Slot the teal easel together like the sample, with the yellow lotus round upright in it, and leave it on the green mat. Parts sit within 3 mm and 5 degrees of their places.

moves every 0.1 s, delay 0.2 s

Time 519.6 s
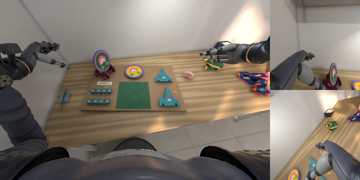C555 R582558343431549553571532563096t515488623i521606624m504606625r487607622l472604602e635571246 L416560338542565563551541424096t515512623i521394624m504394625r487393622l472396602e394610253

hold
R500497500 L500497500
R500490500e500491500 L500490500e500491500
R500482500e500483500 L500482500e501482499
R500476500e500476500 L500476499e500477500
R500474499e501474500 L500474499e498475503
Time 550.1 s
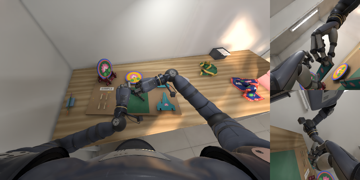C555 R502614323433572516437455437003t515536624i525554626m506556625r490542556l478542551e599605278 L487611330496550586483585450028t516483606i516424608m506456574r490459564l479461558e410621250

R499533484523502491500 L489496490506497495500l500500501
R499534485521502492500 L496498497e497499499
R499531488517501494500 Le499499503
R500526492510500496500
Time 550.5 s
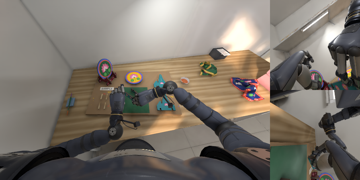C555 R502628317443571542431487429003t515536625i525554626m506555625r490543556l478542551e604607269 L481608324496542591493591458027t516483606i516424608m506456574r490459566l479461560e405620242

R500518496504500498500
R500509499
R500502500
hold
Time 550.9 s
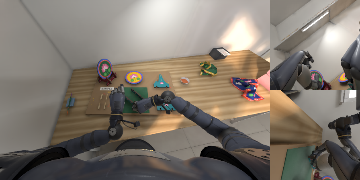C555 R501638314447567552430500428003t515536625i525554626m506555625r490543556l478542551e606609263 L481608324496541591493591458027t516483606i516424608m506456574r490459566l479461560e405620243

Ri496488495m500492496
R500501500500501501500
R499502500499504502500
R499504500498505502500
R498504500498505503500
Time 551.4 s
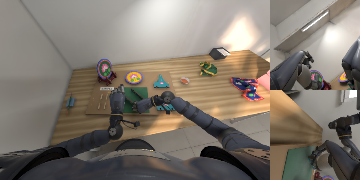C555 R501638314447567552430499429003t515536625i524554626m507555625r490543556l478542551e606609262 L481608324496542591493591458027t516483606i516424608m506456574r490459566l479461560e405620243

R498504500498504502500
R499504500499502501500
R500504500
hold
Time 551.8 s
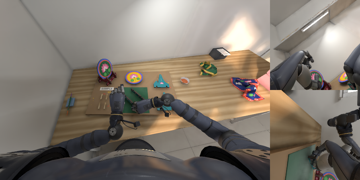C555 R501640314448567554425495434003t515536624i524554626m507555625r490543556l478542551e605611260 L481608324496542591493591458027t516483606i516424608m506456574r490459566l479461560e405620243

R500501499
hold
R500500500
hold
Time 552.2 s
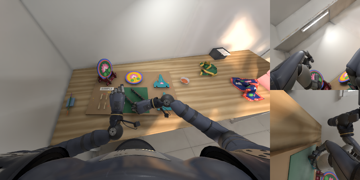C555 R501641314448566554425494434003t515536624i524554626m507555625r490543556l478542551e605611259 L481608324496542591493591458027t516483606i516424608m506456574r490459566l479461560e405620243

hold
Rt502510497i499493498m499496498
Rt500499500i500499500m500499500
Rt500498500i500501500m500501500
Rt500498500i500503500m500503500
Rt500497500i500505500m500504500
Rt500493500i499510500m500508500r500499502l500499501
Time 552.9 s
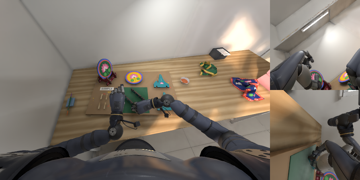C555 R501641314448566554425495434007t515533625i524555626m507557626r490543556l478542551e605611259 L481608324496542591493591458027t516483606i516424608m506456574r490459566l479461560e405620243

Rt500495500r500497503l501497503
Rr500498506l500499504
Rr500499504l500499503
Rr500500503l501499506
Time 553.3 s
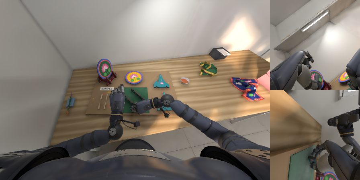C555 R501641314448566554425495434021t515528625i523564626m507564625r490541558l478540553e605611259 L481608324496542591493591458027t516483606i516424608m506456574r490459566l479461560e405620243

Rr500500502
Rr500500502
R503496497t500501500r500500502
R508490492r500500502
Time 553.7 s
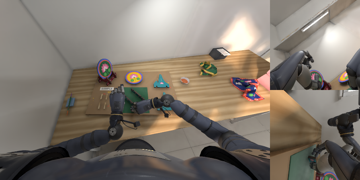C555 R501641314448566554425495434022t515528625i523565626m507565625r490540563l479539559e605611259 L481608324496542591493591458027t516483606i516424608m506456574r490459566l479461560e405620243

R512482487r500500502 L500500499
R514473484r500500502
R512471486
R508475491
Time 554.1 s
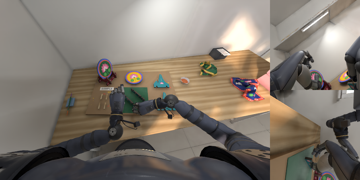C555 R505635310448566554425495434021t515528625i523565626m507565625r490540565l479539559e609608257 L481608324496542591493591458027t516483606i516424608m506456574r490459566l479461560e405620243

R504483496
hold
R500498500
hold
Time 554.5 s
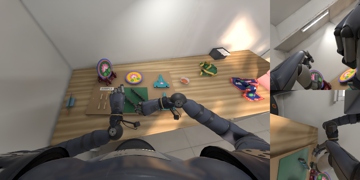C555 R508626307448566554425495434021t515529625i523565626m507565625r490540566l479539559e615603256 L481608324496542591493591458027t516483606i516424608m506456574r490459566l479461560e405620243

hold
Rt500499500i500502500
Rt500490502i500512502m499492494
Rt500476502i497526502m498481477
Rt500467499i493533498m499480461
Rt501469496i494527495m499489463
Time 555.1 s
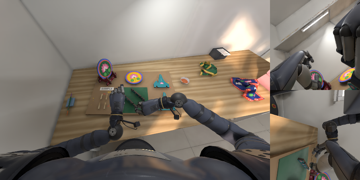C555 R508626307448566554425495434028t515523626i523573627m506560622r490540566l479539559e615603256 L481608324496542591493591458027t516483606i516424608m506456574r490459566l479461560e405620243

Rm501496476
Rt500491498i497507498
Rm501499494
Rm500501495
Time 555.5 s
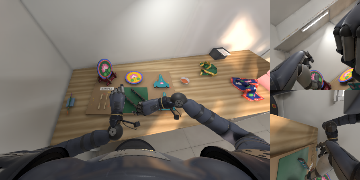C555 R508626307448566554425495434069t515489623i517605624m506543580r490540566l479539559e615603256 L481608324496542591493591458027t516483606i516424608m506456574r490459566l479461560e405620243

Rm500501497
Lt500500501i500499502m500500501
Lt502504508i500492510m499500512
Lt501513515i501481516m498487534
Lt500523515i505475513m499457547
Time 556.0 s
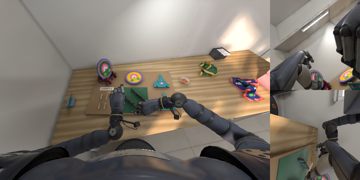C555 R508626307448566554425495434072t515488623i515606624m506544574r490540566l479539559e615603256 L481608324496542591493591458028t516483607i516424608m506456574r490459566l479461560e405620243

Lt497525508i507481506m501442537
Lt501517502i506493501m502452516
Lt499507500i504497500m501475502
Lt499502499m500491499
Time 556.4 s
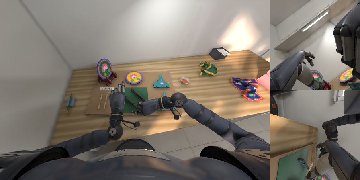C555 R508626307448566554425495434072t515488623i515606624m506544574r490540566l479539559e615603256 L481608324496542591493591458081t516505624i520397625m505419623r490459566l479461560e405620243

Lt498500500
R504501503497502499500t500508501i500492502
R512502509492505497500t500511501i500488502
R521503516485508495500t500512501i500488501
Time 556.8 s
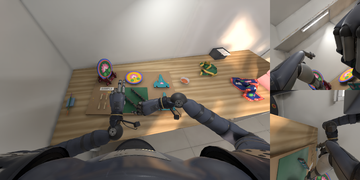C555 R508626307448566554425495434072t515488623i515606624m506544574r490540566l479539559e615603256 L481608324496542591493591458096t515512623i524394624m506394625r490459566l479461560e405620243

R528505521480511494500t500510498i500488495
R532506525476513492500t500511491i500489489
R535507528474514491500t501513484i501487483
R536507529474514491500t501510485i501491487
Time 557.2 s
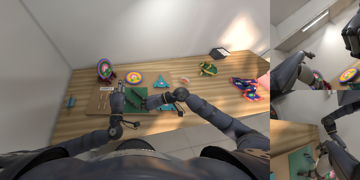C555 R517628313459580544417488445050t515502624i515590625m506544574r490540566l479539559e617600260 L481608324496542591493591458096t515512623i524394624m506394625r490459566l479461560e405620243

R537508529474514491500t500504491i500497493
R537508529474515491500t499501498i499501500
R537509529474515490500t500506498i500497498m500500498r500500499l500501499
R536509528475514490500t500502500i500498499m500500499r500501500l500501500
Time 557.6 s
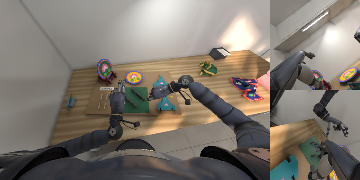C555 R533632324477596516406483470030t516515608i516577608m506544574r490540566l479539559e616596268 L481608324496542591493591458096t515512623i524394624m506394625r490459566l479461560e405620243

R534509527476513491500t500505499i501494498m500500498r500500498l500500499
R528507523480511493500t501499500i500501501m500500501r500500501l500500501
R522505517485509494500
R514504510490506496500r500500501
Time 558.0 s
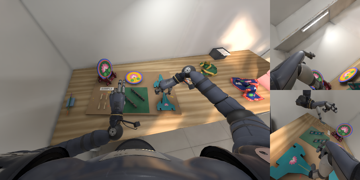C555 R549636335491598481401490497025t516518607i516575607m506544573r490541565l479539559e612593278 L481608324496542591493591458096t515512623i524394624m506394625r490459566l479461560e405620243

R506502504
hold
hold
R499508497501499499500
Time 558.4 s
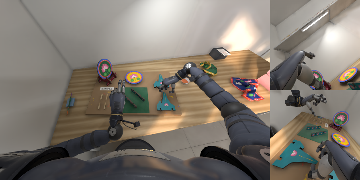C555 R556637340493594465400496508027t517518607i516576608m506544574r490540566l479539560e608591284 L481608324496542591493591458096t515512623i524394624m506394625r490459566l479461560e405620243

R499515495
R498518494
R499517494
R499514495
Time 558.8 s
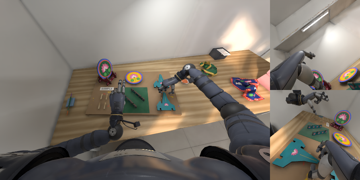C555 R556641339495594466400497507027t517518607i516576608m506544574r490540566l479539560e608592283 L481608324496542591493591458096t515512623i524394624m506394625r490459566l479461560e405620243

R500509497
R500507497
R500505498
hold
